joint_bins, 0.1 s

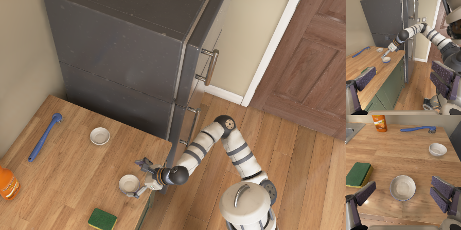R joints 137 36 79 115 69 73 79, 504 -94 90, 73 8 -68, 11 -99 0, 120. L joints 115 102 135 137 -26 -56 159, 226 165 245, 38 -87 -31, -92 -38 -5, 120. Torso joints 409. Camera 284 413 1432, 12 -53 -84, -93 -36 10

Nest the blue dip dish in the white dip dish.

123 127 125 128 121 125 131 255 128 128 128 128 128 128 128 255 128
